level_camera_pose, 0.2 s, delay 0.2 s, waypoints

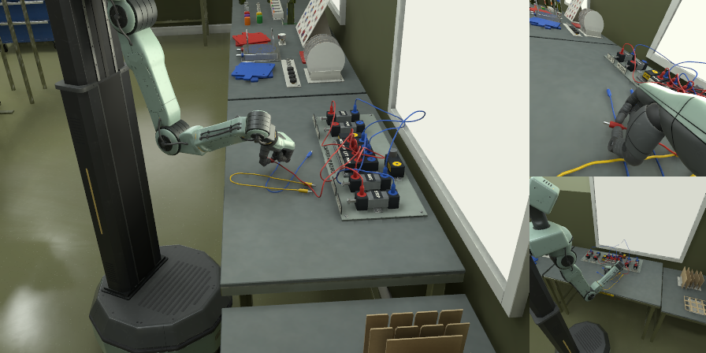R -9 875 1572, -21 95 25, 76 0 65, 1, tips 22 40 129, 25 66 131, 8 53 80, -13 50 71. Base. Camera 906, -2 51 86, 100 4 0
R498719643479595525576500565001t500500500i500500500m500500500r500500500 B500500500

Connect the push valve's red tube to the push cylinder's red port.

R500709642479595525576500565000t501507497i501494496r500500499
